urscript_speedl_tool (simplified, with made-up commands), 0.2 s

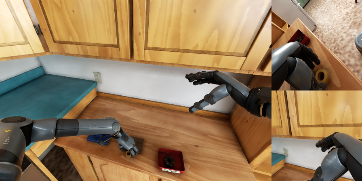R 177 209 304, -65 64 42, 20 -38 90, 96, tips 17 -13 122, 29 106 123, 6 107 125, -18 107 121. L -47 684 375, 3 100 7, -92 0 39, 47, tips 17 -15 123, 26 -79 125, 6 -78 124, -13 -40 67. Base. Camera 723, 0 55 83, 100 0 0

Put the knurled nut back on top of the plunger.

right: speedl(in_tool([0.000, 0.000, 0.000, 0.00, 0.00, 0.00]), a=5)
right: rq_move(0)
right: set_thumb([0.000, 0.000, 0.000])
right: set_index([0.000, 0.000, 0.000])
right: set_middle([0.000, 0.000, 0.000])
right: set_ring([0.000, 0.000, 0.000])
left: speedl(in_tool([-0.022, -0.006, 0.068, 0.01, 0.28, 0.01]), a=5)
left: rq_move(133)
left: set_thumb([0.000, -0.008, 0.000])
left: set_index([0.000, 0.007, 0.000])
left: set_middle([0.000, 0.000, 0.000])
left: set_ring([0.000, 0.000, 0.000])
set_base([0.000, 0.000, 0.00])
